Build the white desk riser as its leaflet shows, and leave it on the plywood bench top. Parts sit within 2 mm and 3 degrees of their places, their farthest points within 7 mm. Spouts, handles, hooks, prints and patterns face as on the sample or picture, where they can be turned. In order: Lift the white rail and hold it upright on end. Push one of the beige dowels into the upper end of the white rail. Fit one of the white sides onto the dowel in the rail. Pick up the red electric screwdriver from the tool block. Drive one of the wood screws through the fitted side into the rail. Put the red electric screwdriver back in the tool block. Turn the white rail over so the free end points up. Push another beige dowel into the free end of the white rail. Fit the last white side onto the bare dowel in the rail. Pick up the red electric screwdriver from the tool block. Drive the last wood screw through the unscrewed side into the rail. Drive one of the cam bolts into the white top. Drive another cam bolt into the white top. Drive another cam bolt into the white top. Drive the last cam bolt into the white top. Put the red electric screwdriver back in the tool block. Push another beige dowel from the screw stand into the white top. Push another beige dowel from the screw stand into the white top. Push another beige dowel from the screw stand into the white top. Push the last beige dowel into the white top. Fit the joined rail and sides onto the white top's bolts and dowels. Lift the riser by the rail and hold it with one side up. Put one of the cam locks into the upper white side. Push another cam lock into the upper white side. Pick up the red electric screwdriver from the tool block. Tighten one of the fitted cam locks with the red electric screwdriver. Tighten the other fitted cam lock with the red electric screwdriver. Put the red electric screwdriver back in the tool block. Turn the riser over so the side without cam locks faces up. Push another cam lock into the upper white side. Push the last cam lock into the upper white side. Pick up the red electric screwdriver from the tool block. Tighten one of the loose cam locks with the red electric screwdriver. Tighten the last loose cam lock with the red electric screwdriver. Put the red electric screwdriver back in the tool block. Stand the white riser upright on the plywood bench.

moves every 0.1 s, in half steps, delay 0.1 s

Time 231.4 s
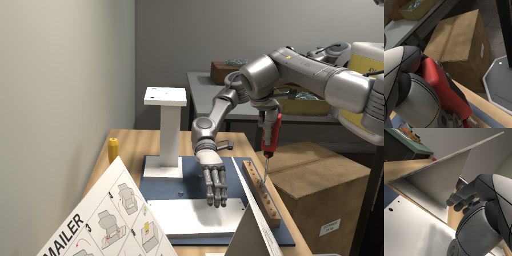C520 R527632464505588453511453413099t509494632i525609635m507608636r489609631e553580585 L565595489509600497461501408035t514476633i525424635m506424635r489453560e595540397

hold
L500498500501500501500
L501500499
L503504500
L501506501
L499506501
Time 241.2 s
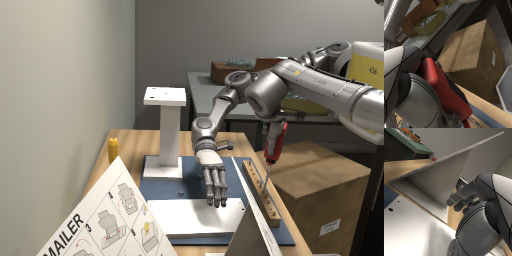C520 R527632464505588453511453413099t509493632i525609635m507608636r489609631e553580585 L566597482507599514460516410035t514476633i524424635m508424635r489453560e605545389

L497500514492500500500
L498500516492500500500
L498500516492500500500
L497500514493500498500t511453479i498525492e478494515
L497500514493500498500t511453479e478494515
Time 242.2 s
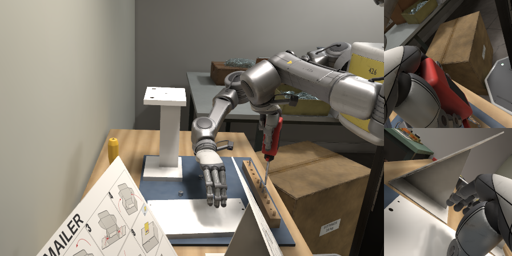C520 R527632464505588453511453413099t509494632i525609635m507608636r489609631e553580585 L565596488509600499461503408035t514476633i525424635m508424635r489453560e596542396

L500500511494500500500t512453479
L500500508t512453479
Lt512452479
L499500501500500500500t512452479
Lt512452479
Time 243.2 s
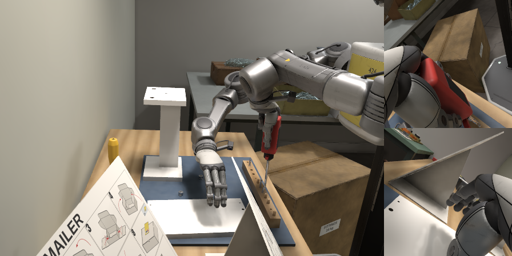C520 R527632464505588453511453413099t509494632i525609635m507608636r489609631e553580585 L565596490509600496461500408035t514476633i525424635m508424635r489453560e594541397

L499500501501500504500t513452478
Lt513452478
Lt514452478
Lt514452478
Lt514452478
Lt514452478
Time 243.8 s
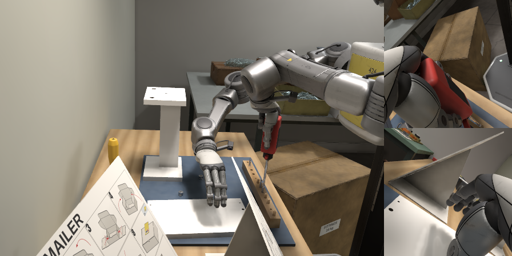C520 R527632464505588453511453413099t509494632i525609635m507608636r489609631e553580585 L565596490507600497461500408035t514476633i525424635m508424635r489453560e595541397

Lt514452478
L500500500499500499500t514452478
Lt514452478
Lt514452478
Lt514452478
Lt515452478
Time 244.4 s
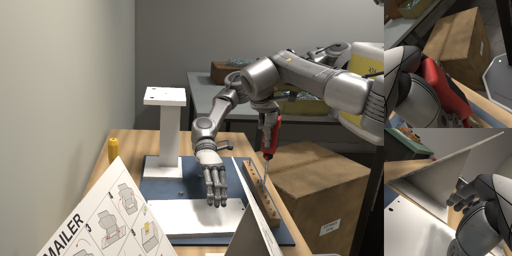C520 R527632464505588453511453413099t509494632i525609635m507608636r489609631e553580585 L565596490507600496461499408035t514476633i525424635m508424635r489453560e595541397

Lt515452478
Lt515452478
Lt515452478
L500502503t515452478
Lt515452478
Lt515452478
Lt515452478
Lt516452478
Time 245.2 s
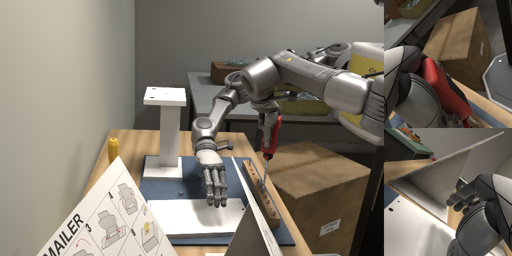C520 R527632464505588453511453413099t509494632i525609635m507608636r489609631e553580585 L565596490507600496461499408035t514476633i525424635m508424635r489453560e594541397

Lt516452478
Lt516452478
Lt516452478
L500500500t516452478
L500498500t516452478
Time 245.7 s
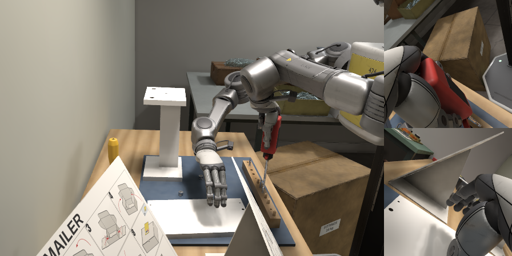C520 R527632464505588453511453413099t509494632i525609635m507608636r489609631e553580585 L565596490507600496461499408035t514476633i525424635m508424635r489453560e594541397

L500494500t516452478
L500488500t516452478
L499480501t516452478
L500472503t516452478
L500466503t516452478
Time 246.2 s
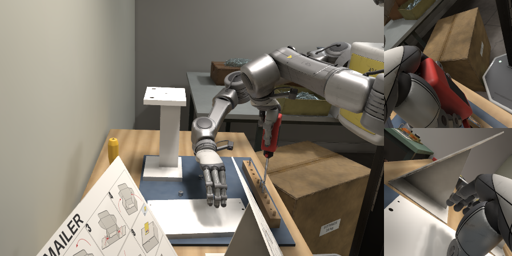C520 R527632464505588453511453413099t509493632i525609635m507608636r489609631e553580585 L565593490507600496461499408035t514476633i525424635m508424635r489453560e595539397

L501458501t516452478
L497452494t516452477
L492452486t516452477
L485468464t516452477
L476490437t516452477e526494481
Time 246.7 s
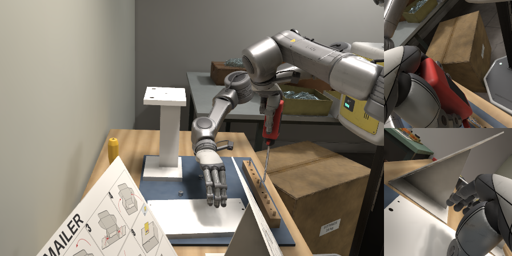C520 R527632464505588453511453413099t509494632i525609635m507608636r489609631e553580585 L563583486507600496461499408035t514475633i525424635m508424635r489453560e597535396

L466512416t516452477e533504474
L461522404t516452477e532510475
L461526402t516452477
L462528403t516452477
L466530416t516452477
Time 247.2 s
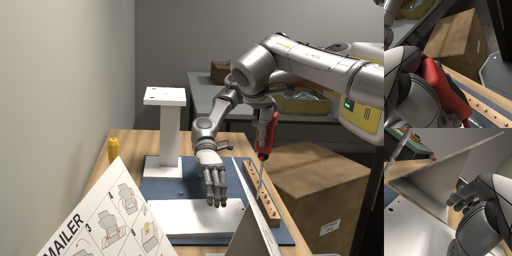C520 R527632464505588453511453413099t509493632i525609635m507608636r489609631e553580586 L554588462508600497461500408035t514476633i525424635m508424635r489453560e605537390

L474532436t516452477
L484530460t516452477
L492524483t516452477m498528486
L497512497t516452477
L500504503500500500500t516452477
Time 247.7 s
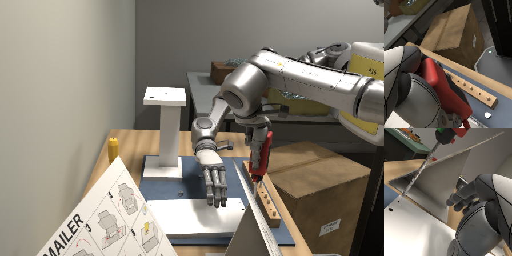C520 R527632464505588453511453412099t509493632i525609635m507608636r489609631e553580586 L550595452508600497461500408035t514476633i525424635m508424635r489453560e607541388

Lt516452477
Lt516452477
Lt516452477
L500500503t516452477
L500502503t516452477
L500506503t516452477
L500506503t516452477
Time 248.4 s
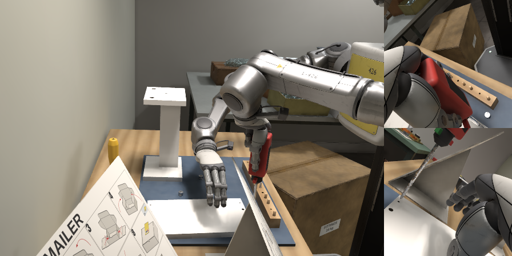C520 R527632464505588453511453413099t509493632i525609635m507608636r489609631e553580586 L550596452508600497461500408035t514476633i525424635m508424635r489453560e607542388

L500506503t516452477
L500502503t516452477i498524492
L500502503t516452477
L500502503t516452477
L500504503t516452477i496524492
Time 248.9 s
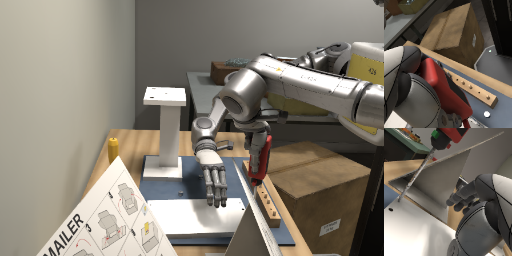C520 R527632464505588453511453413099t509493632i525609635m507608636r489609631e553580586 L550598453508600497461500408035t514476633i526424635m509424635r489453560e606542388

L500506503t516452477e493498504
Lt516452477
L500506500t516452477
Lt516452477
Lt516452477
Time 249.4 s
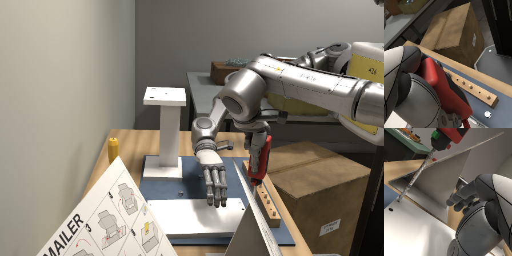C520 R527632464505588453511453413099t509493632i525609635m507608636r489609631e553580585 L550598453507600497461500408035t514476633i525424635m508424635r489453560e606542389

Lt516452477
Lt516452477
Lt516452477
Lt516452477
Lt516452477
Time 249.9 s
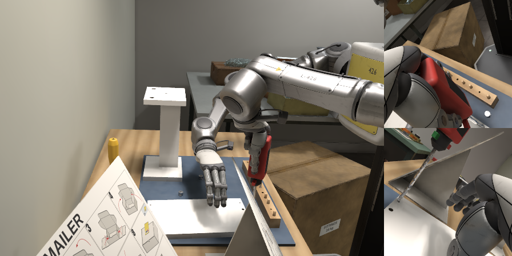C520 R527632464505588453511453413099t509493632i525609635m507608636r489609631e553580585 L550598453507600497461500408035t514476633i525424635m508424635r489453560e606542388

Lt516452477
Lt516452477
Lt516452477
Lt516452478
Lt516452478
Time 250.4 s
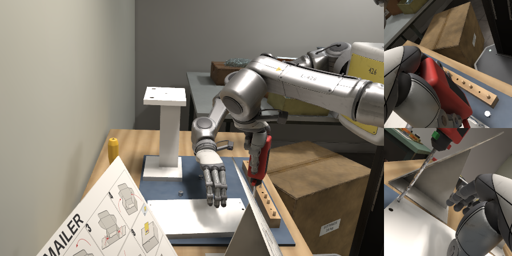C520 R527632464505588453511453413099t509493632i525609635m507608636r489609631e553580585 L550598453507600497461500408035t514476633i525424635m508424635r489453560e606542388

Lt516452478m497527487
Lt516452478
Lt516452477
Lt516452477m499526487
Lt516452478m500526488
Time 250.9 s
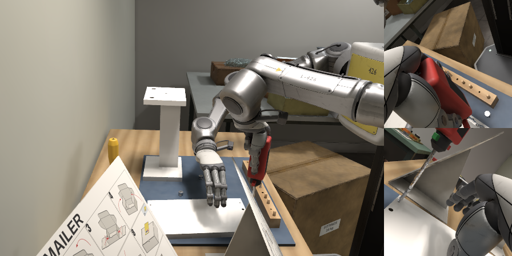C520 R527632464505588453511453413099t509493632i525609635m507608636r489609631e553580585 L550598453507600497461500408035t514475633i524424635m505424635r489453560e606542388

Lt516452477m501525488
Lt516452477
Lt516452477
L501498501t516452477m500526488
L501494501t516452477
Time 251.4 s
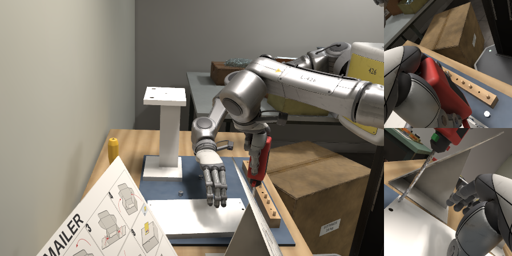C520 R527632464505588453511453413099t509493632i525609635m507608636r489609631e553580585 L550598453507600497461500408035t514475633i524424635m505424635r489453560e606542388

L499490501t516452477
L499488501t516452477m501525488
L500490503t516452477
L500492503t516452477
Lt516452477
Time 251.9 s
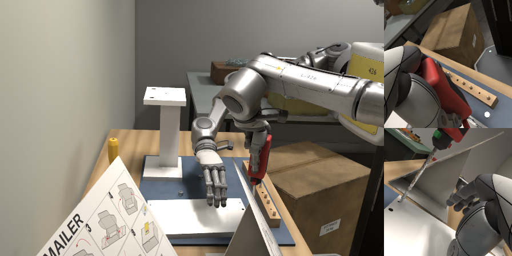C520 R527632464505588453511453413099t509493632i525609635m507608636r489609631e553580586 L550597453508600497461500408035t514475633i524424635m504424635r489453560e606541388

Lt516452477
Lt516452477
Lt516452477
L500498500499500499500t516452477
Lt516452477
L503500500499500499500t516452477
L503502500499500499500t516452477
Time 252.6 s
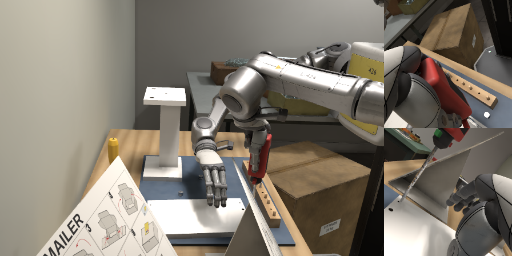C520 R527632464505588453511453413099t509493632i525609635m507608636r489609631e553580586 L550597453508600496461500408035t514475633i524424635m504424635r489453560e606541389

Lt516452477
Lt515452477
Lt515452477
L500498503t515452477
Lt515452477
Lt515452477
Lt515452478
Lt515452478
L500500503t515452477
Lt515452477
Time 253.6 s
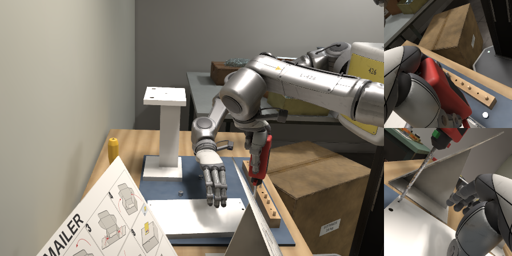C520 R527632464505588453511453413099t509493632i525609635m507608636r489609631e553580586 L550597453509600496461500408035t514475633i524424635m504424635r489453560e606541389

L501502504t515452477
L501502504t515452478
L500504503t515452478
L499504501t515452478
Lt515452478
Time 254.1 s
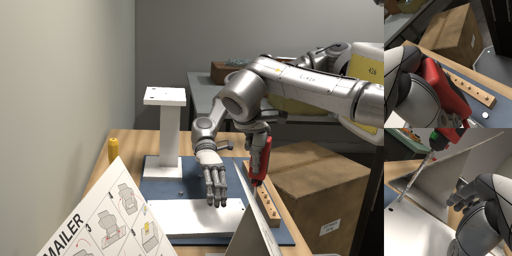C520 R527632464505588453511453413099t509493632i525609635m507608636r489609631e553580586 L551598453509600496461500408035t514475633i524424635m504424635r489453560e606542389

Lt515452478
Lt515452478
Lt515452478
Lt515452478
Lt515452478
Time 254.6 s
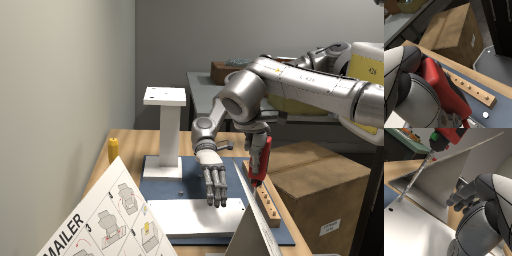C520 R527632464505588453511453413099t509493632i525609635m507608636r489609631e553580585 L551598453509600496461500408035t514475633i524424635m504424635r489453560e606542389

L501502501t515452478
Lt515452478
Lt515452478
Lt515452478
Lt515452478
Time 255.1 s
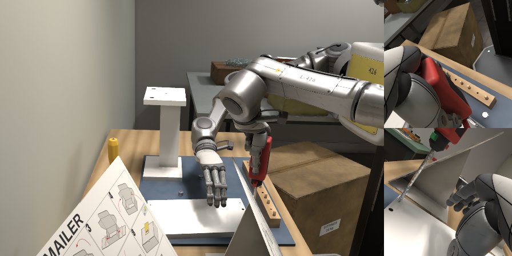C520 R527632464505588453511453413099t509493632i525609635m507608636r489609631e553580585 L551598453509600495461499408035t514475633i524424635m504425635r489453560e606542389

Lt515452478
L500506500t515452478
L500508500t515452478
L500512500t515452478
Lt514452478
Lt514452478
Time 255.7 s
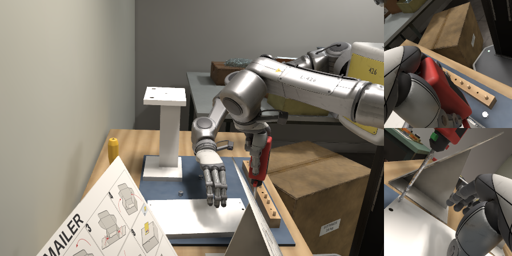C520 R527632464505588453511453413099t509493632i525609635m507608636r489609631e553581585 L551599453508600496461499408035t514475633i524424635m504425635r489453560e606542389

L501508501t514452478
L501504501t514452478
L500502500t514452478
L499500501t514452478
Lt514452478
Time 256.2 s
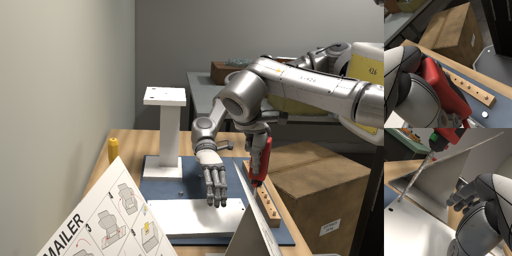C520 R527632464505588453511453413099t509493632i525609635m507608636r489609631e553580585 L551599453509600495461499408035t514475633i524424635m504425635r489453560e606542389

Lt514452478
Lt514452478
Lt514452478
Lt514452478
L501502501t514452478
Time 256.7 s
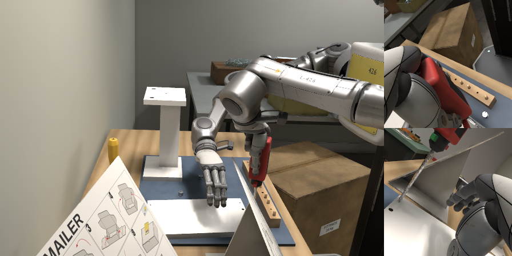C520 R527632464505588453511453413099t509493632i525609635m507608636r489609631e553580585 L551599453509600496461499408035t514475633i524424635m504425635r489453560e606542389

L501506501t514452478
L500508503t514452478
L499512501t514452478
L500514500t514452478
L500514500t514452478
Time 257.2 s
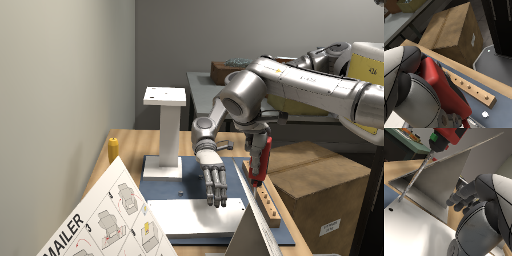C520 R527632464505588453511453413099t509493632i525609635m507608636r489609631e553581585 L551599453508600495461499408035t514475633i524424635m504425635r489453560e606542389

L500516500t514452478
Lt514452478
L500516500t506453480i499526492m501524490
L500516500t506453480
L500518500t506453480
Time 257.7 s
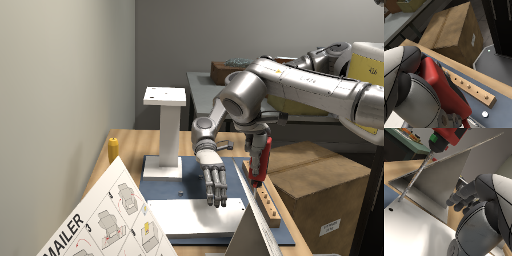C520 R527632464505588453511453413099t509493632i525609635m507608636r489609631e553581585 L551599453508600495461499408035t514476633i525424635m505425635r489453560e606543389

Lt506453479
L503518500500502497500t506453479
Lt506453479
L500518500t506453479
Lt506453479
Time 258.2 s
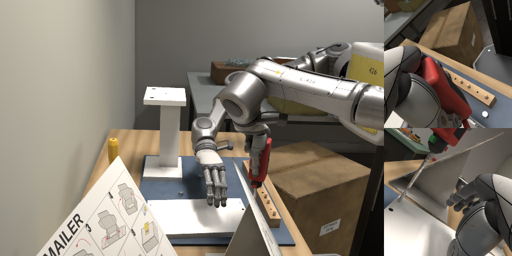C520 R527632464505588453511453413099t509493632i525609635m507608636r489609631e553581585 L551600453508600495461499408035t514476633i525424635m505425635r489453560e606543389

L501518499t506453479
Lt506453479
L501520499t506453479
Lt506453479
L501520499t506453479
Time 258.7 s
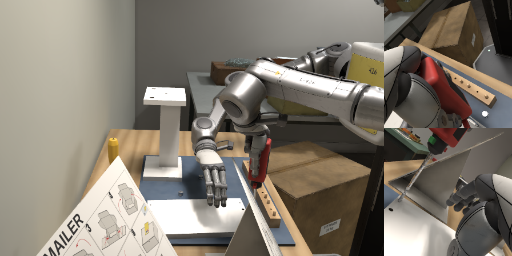C520 R527632464505588453511453413099t509493632i525609635m507608636r489609631e553581585 L550600453508600495462499408035t514476633i525424635m505425635r489453560e606543389

Lt506453479
L501520499t506453479
L501522499t506453479
Lt506453479
L503522500t506453479
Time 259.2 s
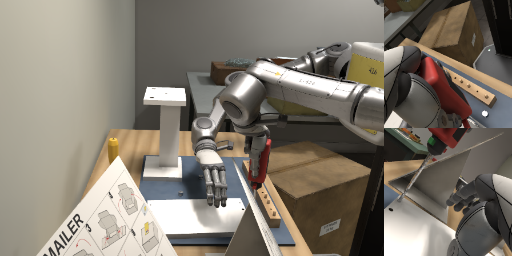C520 R527632464505588453511453413099t509493632i525609635m507608636r489609631e553581585 L550600453508600495462499408035t514476633i525424635m505425635r489453560e606543389

L501524499t506453479
L501526499t506453479
L501530499t506453479
L501532499t506453479
Lt506453480
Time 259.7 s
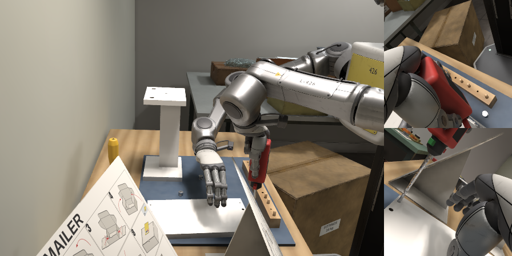C520 R527632464505588453512452413099t509494632i525609635m507608636r489609631e553581585 L551601453508600495463499407035t514475633i525423636m505425635r489453560e606544389

Lt506453480
Lt506453480
Lt506453480
Lt506453480
Lt506453480
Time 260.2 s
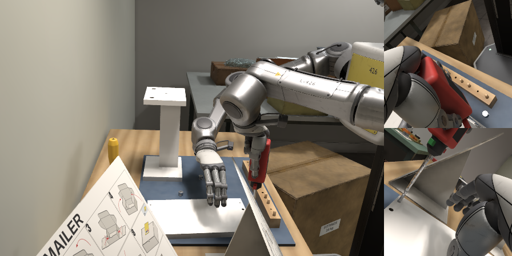C520 R527632464505588453512452413099t509494632i525609635m507608636r489609631e553581585 L550601453509600495463499407035t514475633i525423636m505425635r489453560e606544389

Lt506453480
Lt506453480
Lt506453480
L503528497t506453480
L503522497t506453480
L501510496t506453479
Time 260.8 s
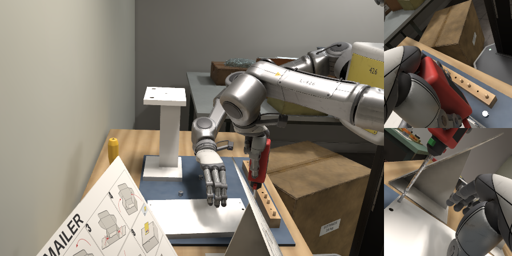C520 R527632464505588453512452413099t509494632i525609635m507608636r489609631e553581585 L551601453509600495463499407035t514475633i525423636m505425635r489453560e606544389

L501494499t506453479
L504478507t506453479e497490503
L508466523t506453479e494478506
L516462548501502499500t506453480m500525489
L521470571t506453480
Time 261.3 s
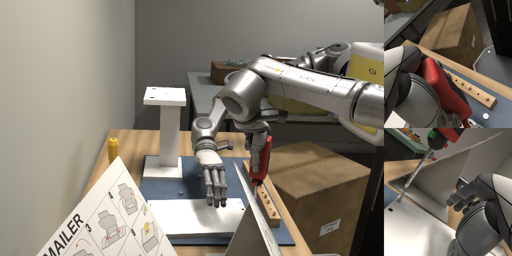C520 R527632464505588453511453412099t509493632i525609635m507608636r489609631e553580586 L552596456509599495461499408035t514475633i526424636m506424635r489453560e605540389

L524476588t506453480
L528480595503500500500t506453479i497525491
L528482598t506453479e463496528
L529482597t506453480e463490530
L528484595501500499500t506453480
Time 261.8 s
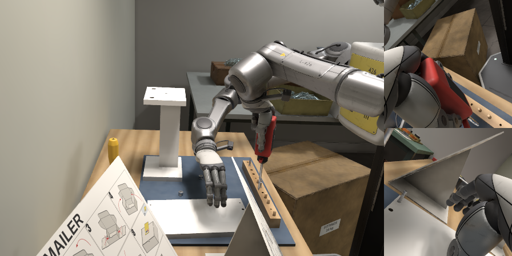C520 R527632464505588453511453413099t509493632i525609635m507608636r489609631e553580585 L558591479509599496461500408035t514476634i526424635m506424635r489453560e597538395

L527488591t506453479
L520496570t506453479
L513508548503498500500t507453479
L507514524t507453479
L503514509503500500500t507453479
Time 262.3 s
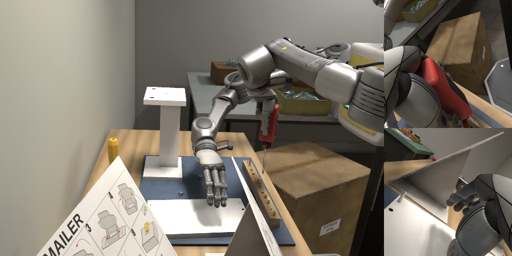C520 R527632464505588453511453413099t509493632i525609635m507608636r489609631e553581586 L564590497510599497461501408035t514476633i526424635m506424635r489453560e590539402

L501508501t507453479
L500504500t507453479
Lt507453479
Lt507453479
Lt507453479
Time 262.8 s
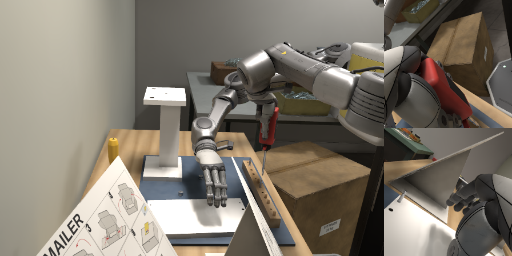C520 R527632464505588453511453413099t509493632i525609635m507608636r489609631e553580586 L564592497510599498461502408035t514476633i526424635m506424635r489453560e590540402

Lt507453479
Lt507453479
Lt507453479
Lt507453479
Lt508453479
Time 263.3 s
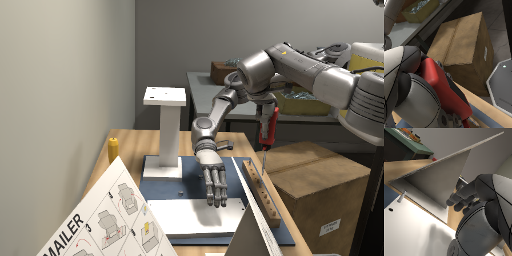C520 R527632464505588453511453413099t509493632i525609635m507608636r489609631e553580586 L564592497510599498461502408035t514476633i526424635m506424635r489453560e590541402

Lt508453479
Lt508453479
L500500500t508453479
L500502500t508453479
L499506501499500501500t508453479
L500508503t508453479
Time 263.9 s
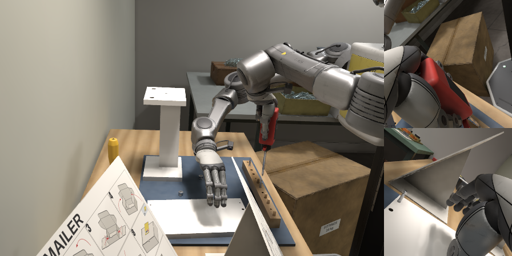C520 R527632464505588453511453413099t509493632i525609635m507608636r489609631e553580586 L564593497510600498461502408035t514476633i526424635m506424635r489453560e590541402

L500508503t508453479
L501506501t508453479
Lt508453479
Lt508453479
hold
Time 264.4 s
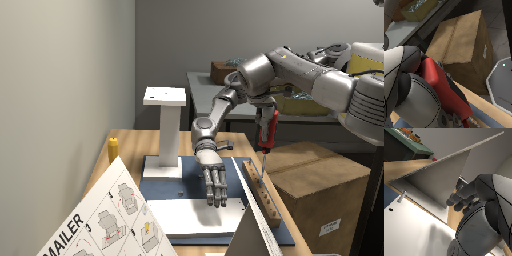C520 R527632464505588453511453413099t509493632i525609635m507608636r489609631e553580586 L564595497509600497461501408035t514476633i526424635m506424635r489453560e590542402

L499498501
hold
hold
L500500500
L499504501
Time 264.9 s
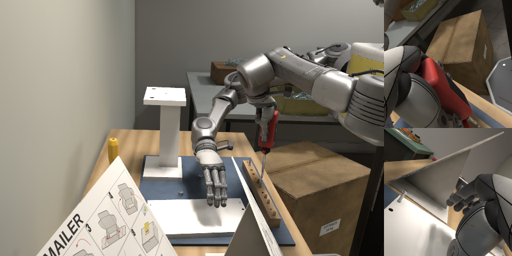C520 R527632464505588453511453413099t509493632i525609635m507608636r489609631e553580586 L564595497509600497461501408035t514476633i526424635m506424635r489453560e590542402

L499506501e497498503
L500508503
L501506501
L500508500
hold
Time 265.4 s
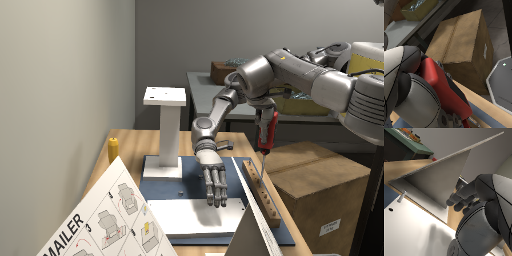C520 R527632464505588453511453413099t509493632i525609635m507608636r489609631e553580585 L564596497509600497461501408035t514476633i526424635m506424635r489453560e589542402

hold
hold
hold
hold
hold
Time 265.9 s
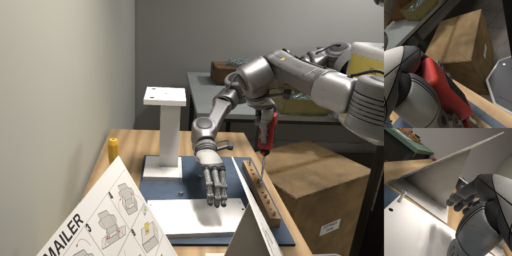C520 R527632464505588453511453413099t509493632i525609635m507608636r489609631e553580585 L564596497509600497461501408035t514476633i526424635m506424635r489453560e589542402

hold
hold
hold
hold
hold
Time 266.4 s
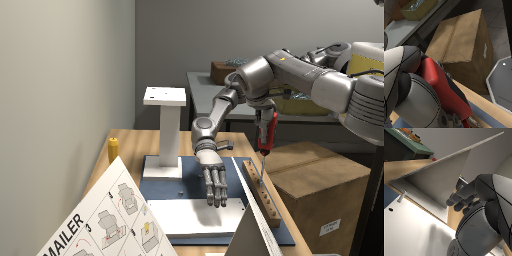C520 R527632464505588453511453413099t509493632i525609635m507608636r489609631e553580585 L564596497509600497461501408035t514476633i526424635m506424635r489453560e589542402

hold
hold
hold
Lt510452479i496525492m500526488
hold
